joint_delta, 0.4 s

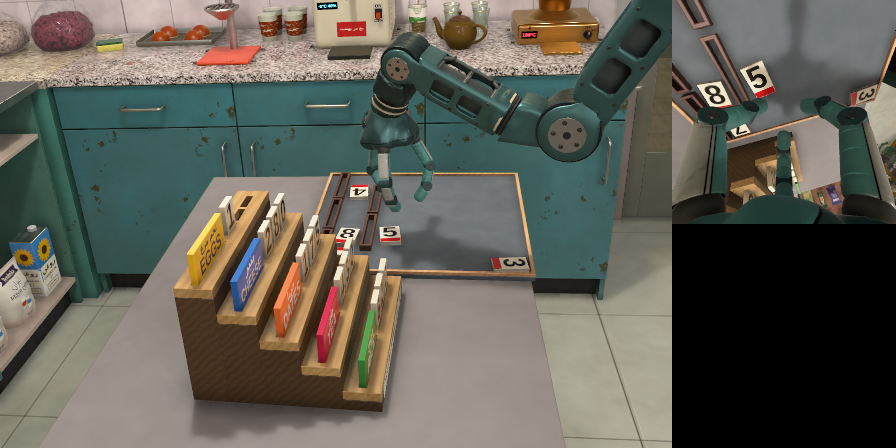R joints 3 22 95 -13 -91 -155, 507 -29 99, -18 11 -98, -84 50 21, 46, tips 0 -31 153, 27 16 153, -27 16 152. Torso joints 783. Base. Camera 179 1066 644, 34 -82 -46, -93 -35 -6

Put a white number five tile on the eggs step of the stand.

R500501502500497499500t500500500i500500500m500500500 T465 B500500500
